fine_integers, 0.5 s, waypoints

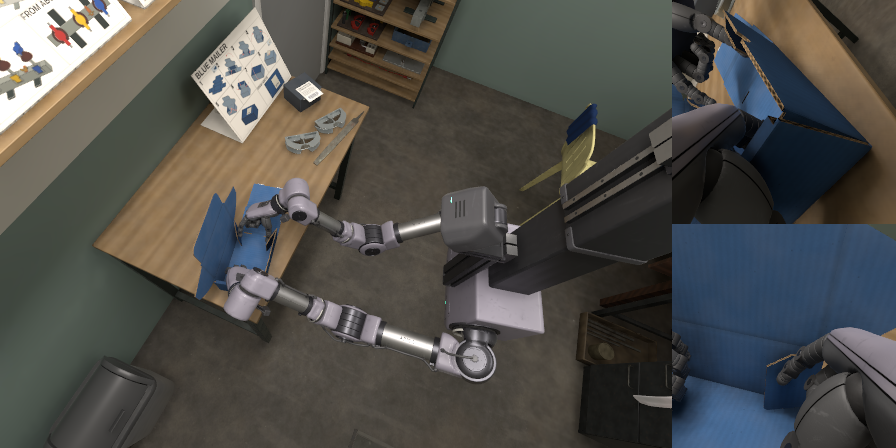R 715 -57 881, 9 50 -86, 100 -4 8, 50, tips 15 2 125, 24 91 126, 5 44 67, -12 41 60, -27 39 54. L 722 117 846, 38 14 -92, -5 99 13, 68, tips 15 -6 125, 25 -91 125, 5 -87 126, -14 -83 122, -36 -84 109. Base. Camera 475 345 1940, -2 -43 -90, -98 -17 10
71523,-5739,88094,-19797,-19331,-6116,5049,1495,188,12536,2447,9079,12644,500,4395,6708,-1152,4103,5974,-2740,3879,5389,72227,11744,84639,-382,27463,1873,6768,1474,-644,12456,2452,-9079,12503,500,-8746,12553,-1403,-8336,12179,-3576,-8373,10945,0,0,0

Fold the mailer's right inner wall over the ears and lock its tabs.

71394,-11032,88905,-19800,-19329,-6104,4872,1501,474,12519,2471,8833,12651,500,4386,6904,-1147,4101,6128,-2740,3779,5589,72120,11822,84008,-378,27479,2086,6707,1490,-689,12459,2449,-8955,12516,500,-8739,12558,-1411,-8315,12177,-3542,-8385,10942,1,9,0
